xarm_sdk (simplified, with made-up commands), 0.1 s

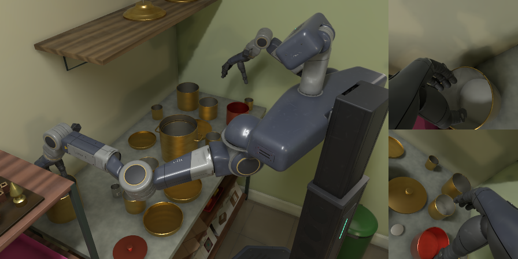R 539 -260 286, 0 0 -100, 97 24 0, 96, tips 15 -12 123, 21 106 124, 4 106 125, -13 107 122, -28 104 102. L 604 588 165, -9 -6 -99, -88 -46 11, 49, tips 15 -15 124, 21 -79 125, 4 -79 125, -13 -80 122, -28 -81 110. Base. Camera -352 776 970, 61 -54 -58, -67 -74 -1
right.set_servo_cartesian([538.8, -260.4, 285.7, 180.0, 0.0, 104.0])
right.set_gripper_position(850)
right.move_thumb(15.0, -12.0, 123.1)
right.move_index(21.1, 105.7, 124.2)
right.move_middle(4.0, 106.3, 125.3)
right.move_ring(-12.5, 106.7, 121.6)
right.move_little(-28.1, 104.4, 102.2)
left.set_servo_cartesian([604.2, 588.0, 165.3, 173.7, -0.5, -62.1])
left.set_gripper_position(431)
left.move_thumb(15.2, -15.0, 124.0)
left.move_index(21.1, -78.8, 125.1)
left.move_middle(4.3, -78.5, 125.2)
left.move_ring(-12.5, -79.7, 121.7)
left.move_little(-27.8, -81.2, 109.6)
base.move(0.0, 0.0, 0.0)

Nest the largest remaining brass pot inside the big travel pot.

right.set_servo_cartesian([538.8, -260.6, 285.8, 180.0, 0.0, 104.0])
right.move_thumb(14.9, -12.0, 123.1)
left.set_servo_cartesian([604.1, 587.1, 165.5, 173.9, -0.4, -62.1])
left.set_gripper_position(430)
left.move_thumb(15.4, -14.8, 124.0)
left.move_index(21.0, -79.1, 125.1)
left.move_middle(4.3, -78.7, 125.2)
left.move_ring(-12.6, -79.5, 121.6)
left.move_little(-27.9, -81.2, 109.6)
